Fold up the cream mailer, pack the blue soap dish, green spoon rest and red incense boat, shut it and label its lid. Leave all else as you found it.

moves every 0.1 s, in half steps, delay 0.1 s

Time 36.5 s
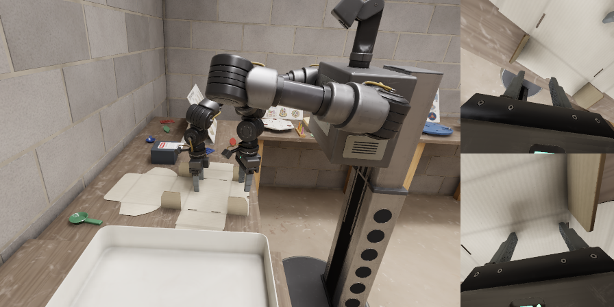C524 R477644490505600500509500600085e510546530 L520624459497600502463497593050e501525407

L502516550504414502500
L503514551504414504500e501514561
L505514550504414504500e503512560
L503514545504418502500e507512558
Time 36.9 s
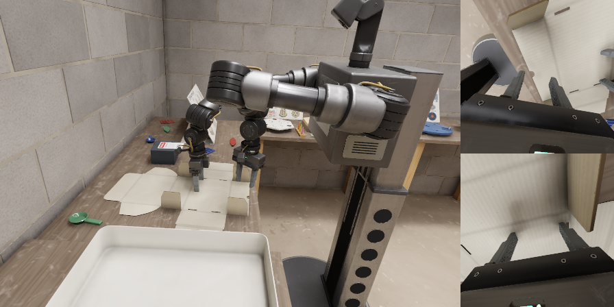C524 R477644490506600500509500600085e510546530 L522626469493600502417493555050e501529418

L501516537504432502500e505516544
L500520527504450502500
L499532517501470501500
L497542508500484500500
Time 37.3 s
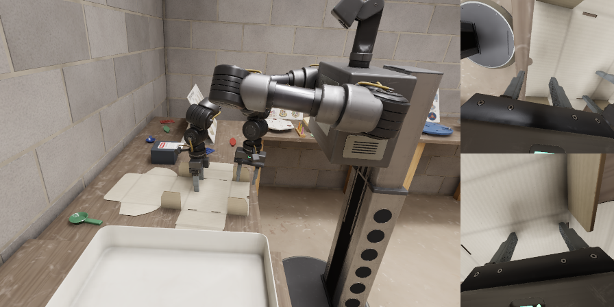C524 R477644490505600500509500600085e510546530 L523630476491600501401491513050e502532428

L497534503
hold
L496504498
hold
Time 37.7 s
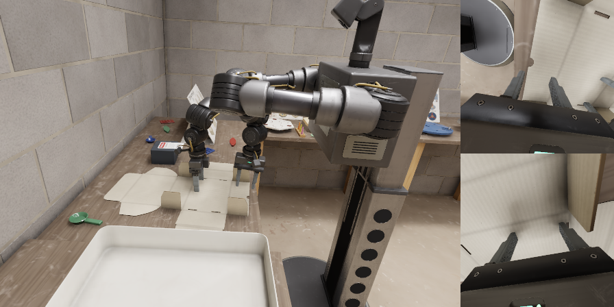C524 R477644490505600500509500600085e510546530 L523635477491600501401491509050e502537430

hold
L497504500
L497508500
L497526503500498500500
L497544506
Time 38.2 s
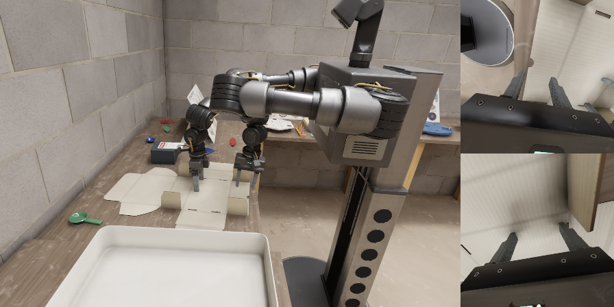C524 R477644490505600500509500600085e510546530 L523636477491600501401491509050e502538430

L496544504
L496530501
L497518500
L494512500
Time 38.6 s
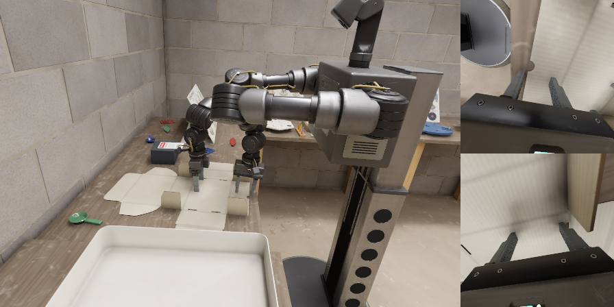C524 R477644490506600500509500600085e510546530 L523643477491600500401491509050e503544431

L483506502
L472504501
L473504500
L479504500
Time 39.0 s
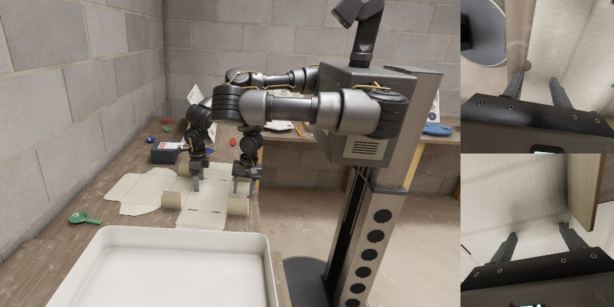C524 R477644490505600500509500600085e510546530 L521644478492600500401492509053e502545430

R504524499 L482502500
L482498500
L483494502
L483488502
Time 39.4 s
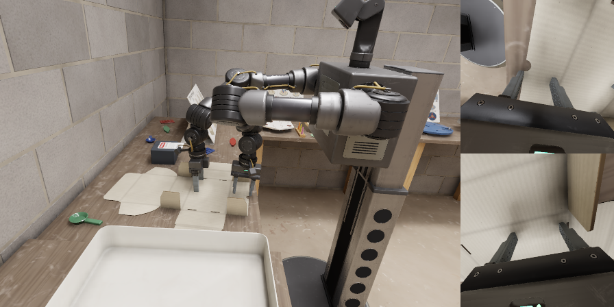C524 R476644490505600500509500600085e510546530 L520643477493600500401493509052e502545430

R496504501500500500500 L500504500500500500500
hold
hold
L497500500500500500500
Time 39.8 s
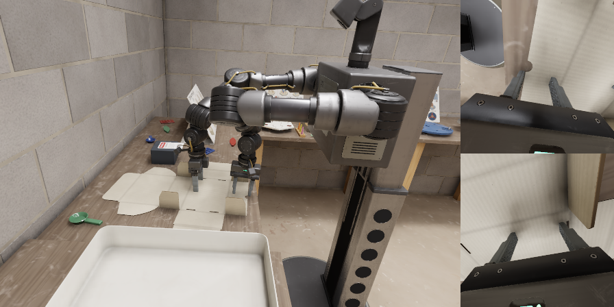C524 R476644490505600499509500600085e510546530 L520644477493600500401493509051e502545430

L500500500
hold
R500508500 L500502500501500501500
R501512501 L499502499501500504500
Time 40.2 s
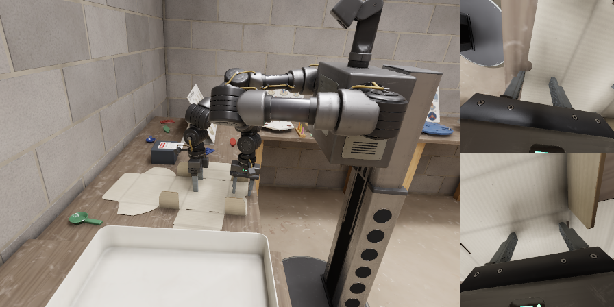C524 R476644490505600499509500600085e510546530 L520644477493600500401493509050e502545430

R501514501 L497502500
R501518501 L493502501
L490502501
L489502502
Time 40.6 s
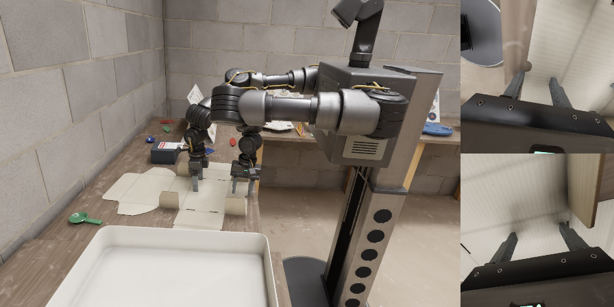C524 R476644490504600500509500600085e510546530 L520644477491600501401491509051e502545430

R501518501500500497500 L487500501
L487498501
L487492501
L489486502
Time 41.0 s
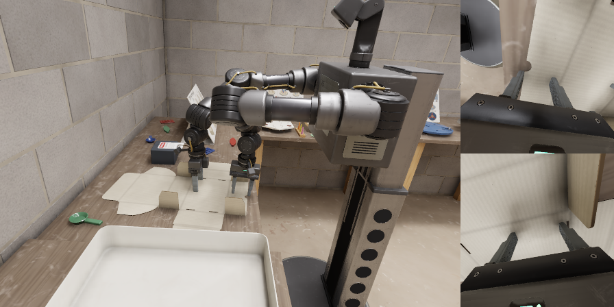C524 R476644490504600500509500600085e510546530 L519643477492600500401492509052e502545429

L486476502504500502500
L481466503506500500500
L476460503510500502500
L476464503513500502500
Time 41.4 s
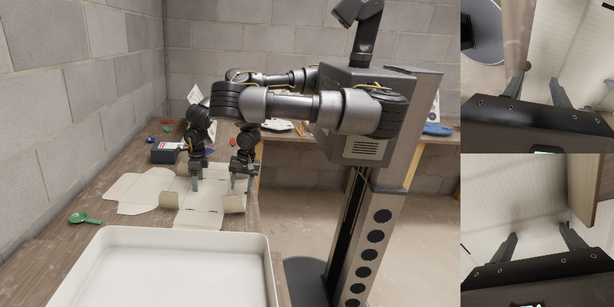C524 R475644490504600500509500600085e510546530 L518638477493600503401493510053e502542427

L491490502511500501500
L508516500508500500500
L518534500507500502500
L516534499
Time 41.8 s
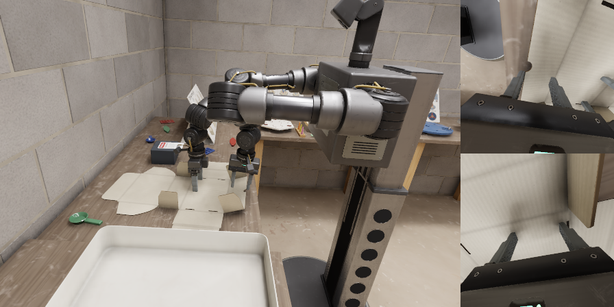C524 R475644490504600500510500600085e510546530 L519637478493599510401492509050e501541422

L507530499503500500500e501518501
L497522500e503512503
L496512501
hold
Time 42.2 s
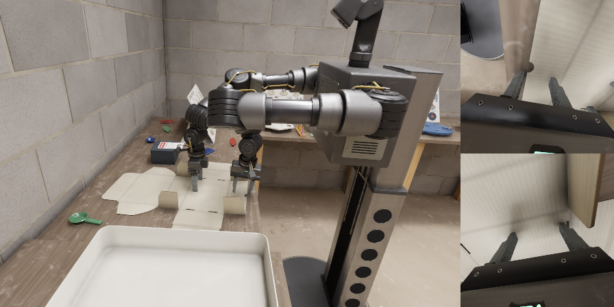C524 R475644490504600500510500600085e510546530 L520643477492599511401491509050e501545422

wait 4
L500502500
hold
hold
hold
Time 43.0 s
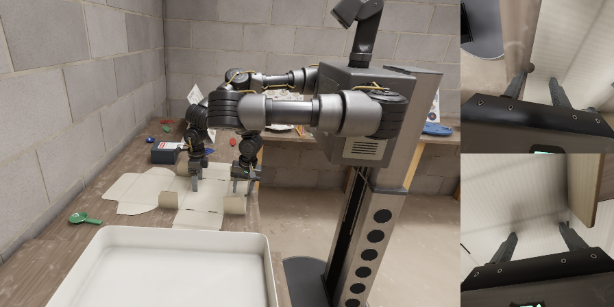C524 R475644490504600500510500600085e510546530 L520643477492599511401491509050e501546422

L496502498
L492504500
L487504501
L484502501
L487494501501500499500
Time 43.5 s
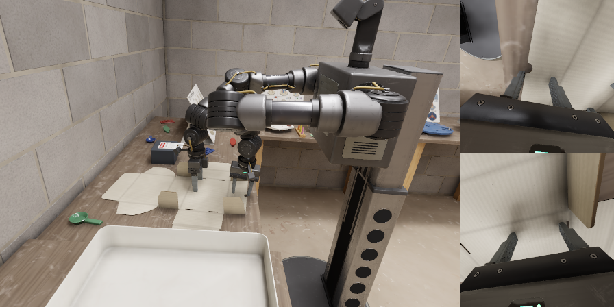C524 R475644490504600500510500600085e510546530 L519643477493599511401491509051e501546421

L487486501503500500500
L482474500507500502500
L474464502510500502500
L467460503511500501500
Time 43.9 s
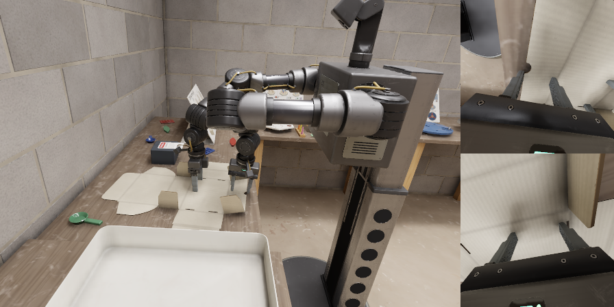C524 R475644490503600500510500600085e510546530 L518640478494599514401492509053e501545418

L462460502511500501500
L456466505513500502500
L455474503513500502483
L460488504514500501500
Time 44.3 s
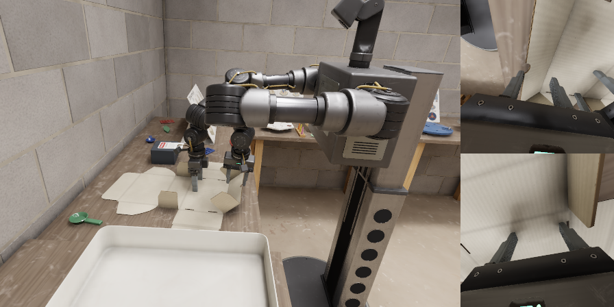C524 R475644490503600500510500600085e510546530 L513632478495597522401493510053e500540410

L470502503514500498468
L477512502515500492500
L480516502515500492464
L484518501513500491500
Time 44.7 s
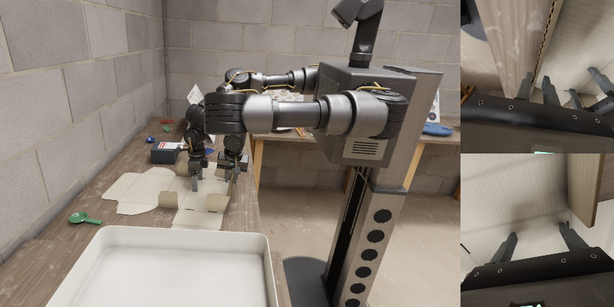C524 R475644490503600500510500600085e510546530 L508631478499595532401496509015e500542401

L490518501513500491500
L496516498510500491500
L497516497506500495500
L497516497503500497500
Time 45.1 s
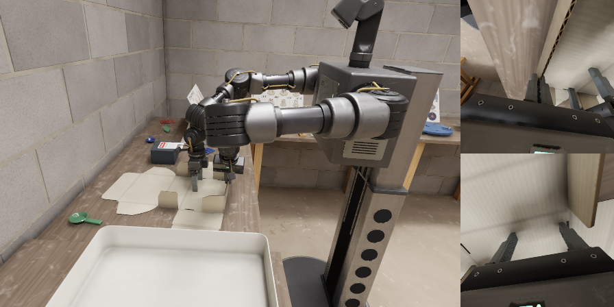C524 R475644490503600500510500600085e510546530 L506632479503592540400499510003e502546394

hold
hold
R500474503500500494460
R491430508 L496516496
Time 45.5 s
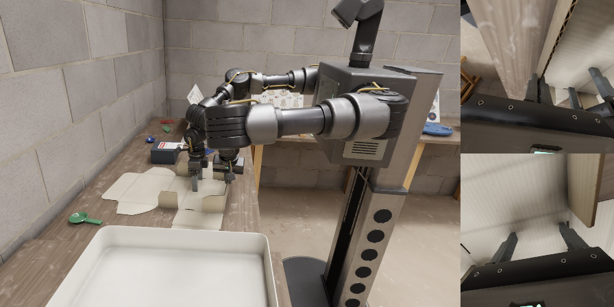C524 R475644490504600500510500600085e510546530 L506632479503591541400499510003e502547393

R467400517501500507500
R450406529502500517500
R432426548502500526500
R425452560501500528500
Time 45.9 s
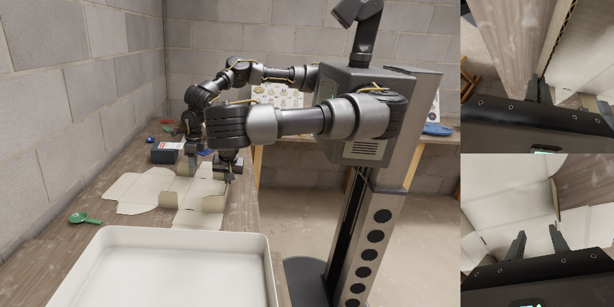C524 R468625494497600501510500600045e509535534 L506632479504591541400500510003e502547393

R427494566503500524497
R440532562503500519500
R461556541502500511500
R484558515
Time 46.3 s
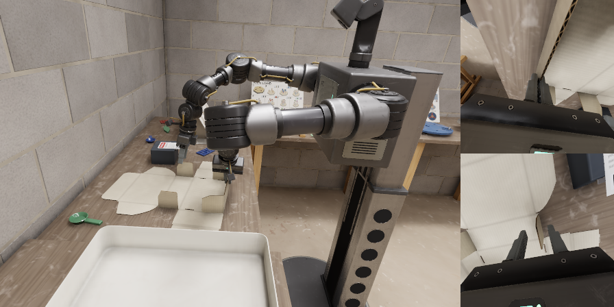C524 R455626507481598502510500600042e509532543 L506632479504591541400500510003e502547393

R496538501
hold
hold
hold
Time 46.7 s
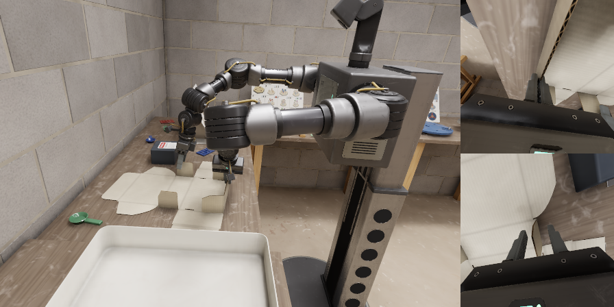C524 R455632508480598502510500600042e509537544 L506632479504591541400500510003e502547393

hold
R497504500
R496504498
hold
hold
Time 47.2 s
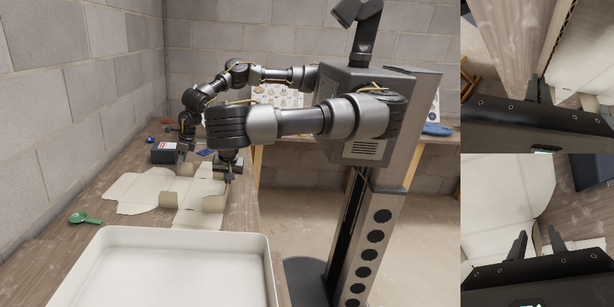C524 R454632508480598502510500600042e509538544 L506632479504591541400500510003e502547393

hold
R499504499500500500494
hold
hold
R497502500500500500494
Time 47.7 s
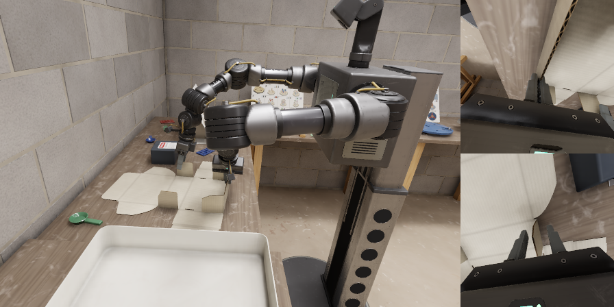C524 R454632508480598502510500600036e509538543 L506632479504591541400500510003e502547393

R497502500500500500494
R497502500500500500494
R497502500500500500494
R497502500500500500494
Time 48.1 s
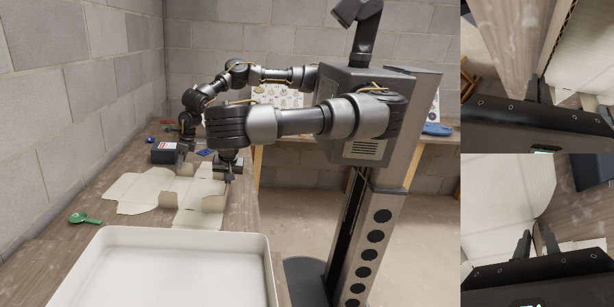C524 R454632508479598502510500600024e509538543 L506632479504591541400500510003e502547393

R499502501500500500494
R500502500500500500494
R499500499500500500494
R497500500499500499495
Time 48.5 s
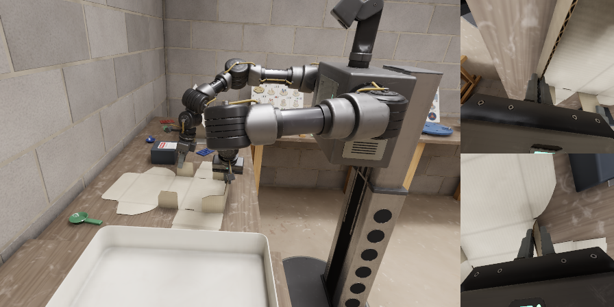C524 R455632508479598502510500600012e509538544 L506632479504591541400500510003e502547393

R497502500499500499496
R497502500500500500497
hold
R497502500501500499497
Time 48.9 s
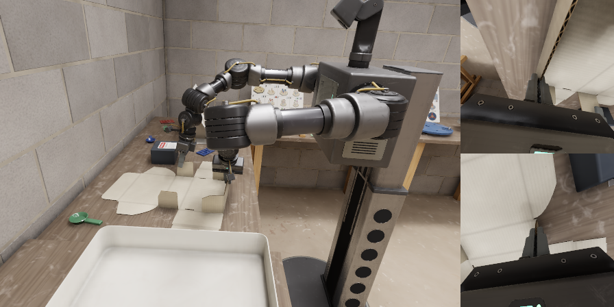C524 R454632508479598502510500600003e509538544 L506632479504591541400500510003e502547393

hold
hold
R497502500500500500504
hold
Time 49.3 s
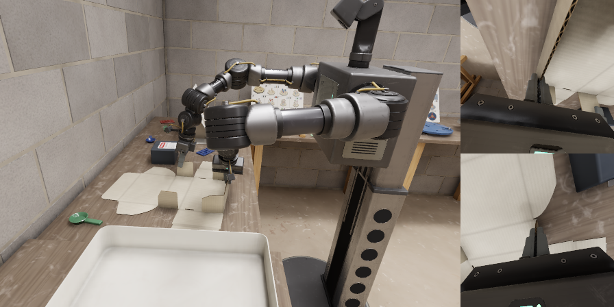C524 R454632508480598502510500600002e509538543 L506632479504591541400500510003e502547393

hold
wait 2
R507496499500500503500
R519488497500500506500
R531482496500498506500
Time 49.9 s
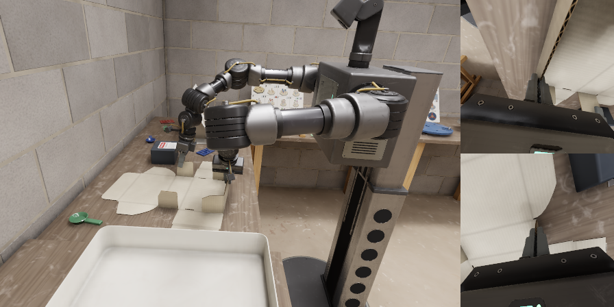C524 R455632508479598502510500599002e509537544 L506632479504591541400500510003e502547393

R538480495501498507500e503472524
R544482495501500507500
R548486494501498507500
R553492493501498507500
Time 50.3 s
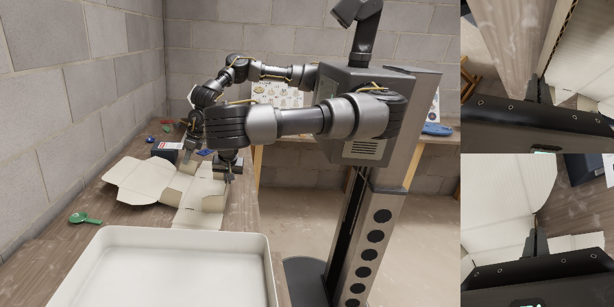C524 R461628508471596503511500599003e510532550 L506632479505591541401500511003e502547393

R556496490501498507500
R556504490501498507500
R554510491500498508500
R550518493500498508500
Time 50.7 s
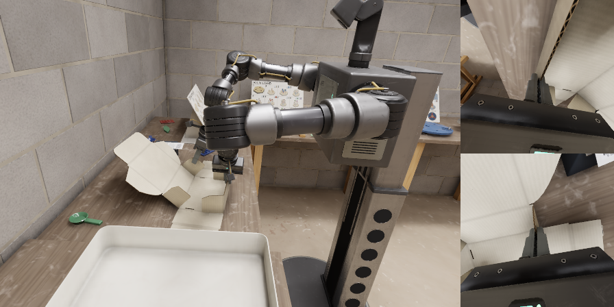C524 R470626507463593504511500599003e510530554 L506632479505591541401500511003e502547392

R547522492501498507500
R541526492501498507500
R534528493501498507500
R523534495
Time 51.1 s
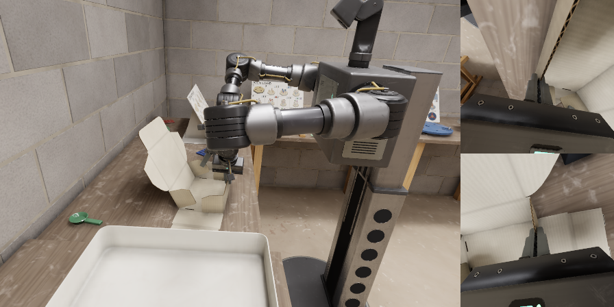C524 R479629506455589505511500599003e510533553 L506632479505591541401500511003e502547392

R512542495501498499500e496528487
R503550497e496532490
R496554498500498497500e496534496
R493550501
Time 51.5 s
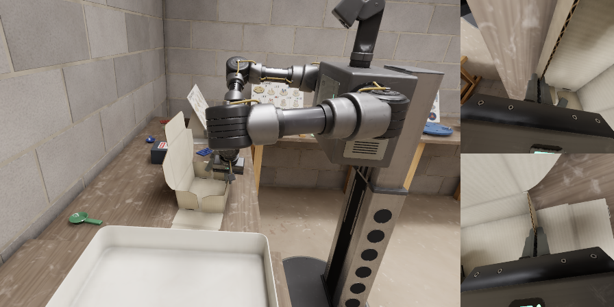C524 R483635505453588505510500599002e510537550 L507632479504591541401499510003e502547393

R493544504
R497542503
R500542503
R500540503 L502516496
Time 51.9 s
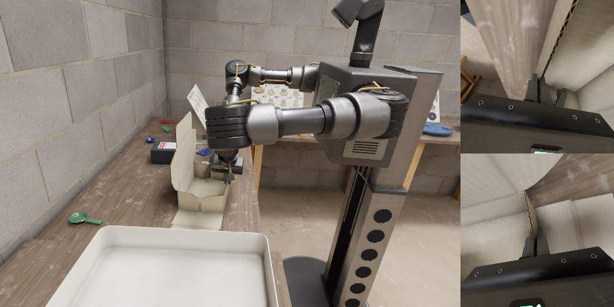C524 R482639505453588505510500599003e509540550 L506632479504591541400500510003e502547393

hold
hold
hold
hold
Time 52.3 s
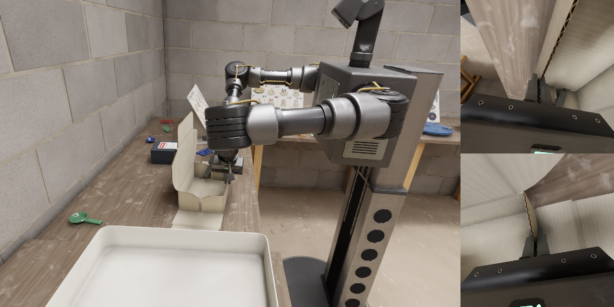C524 R482640505453588505510500599003e509541551 L506632479504591541400500510003e502547393

hold
R500516503 L502510496
R503506506 L503504500
R507504523 L508502517e495490524
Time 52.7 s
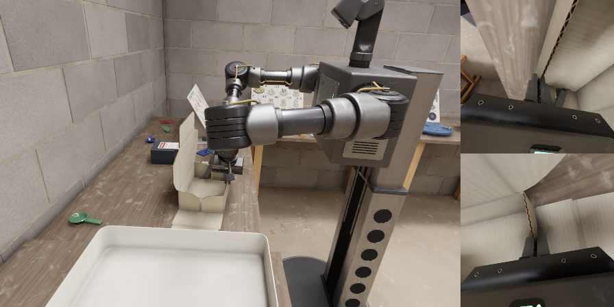C524 R482640505454589505510500599003e510541551 L506632479504591541400500510003e502547392

R515506543 L514502539e492494545
R520506558 L518502556
R517508557 L516502556
R511516536 L510504534
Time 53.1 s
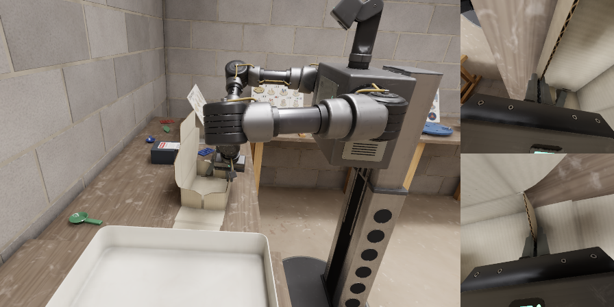C524 R484640511455589504509500600003e511541558 L508632485504591541401500510003e501547399

R505524514 L502508511
R501532504
R501536504
hold
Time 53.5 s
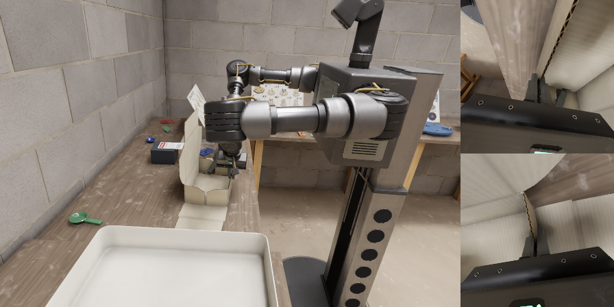C524 R485640515454588504510500600003e511541562 L510632489504591541400500510003e501547404

R501536504
hold
hold
hold
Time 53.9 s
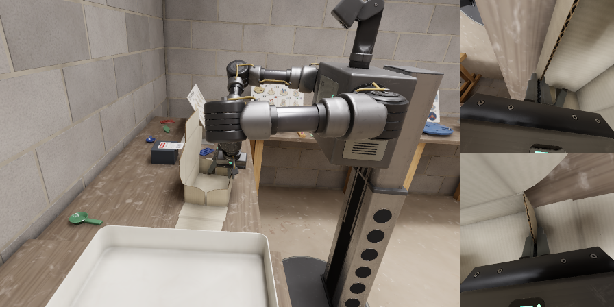C524 R485641515455589504510500600003e511541562 L509632489504591541400500510003e501547404

L503514497499500501515
L502510490497502500500
L500472470490506501500
L499432445484514503500
R503530506 L488416427483532508500
